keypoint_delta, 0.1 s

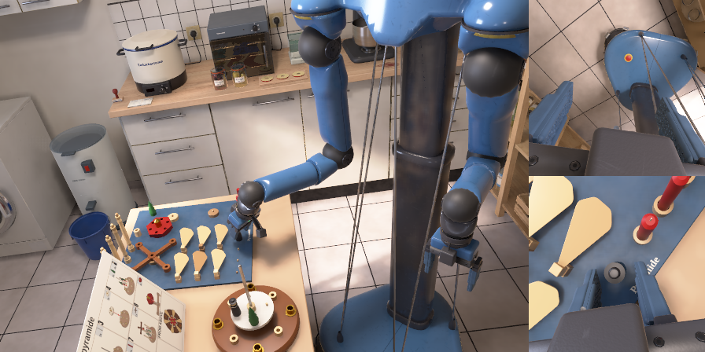R -216 954 1072, -33 88 33, 71 0 71, 40. L 339 882 746, 0 100 0, -76 0 65, 94. Base. Camera 1008, -8 57 82, 99 14 0

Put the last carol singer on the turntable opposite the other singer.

R495516506499500500499500500 L500500500 B500500500
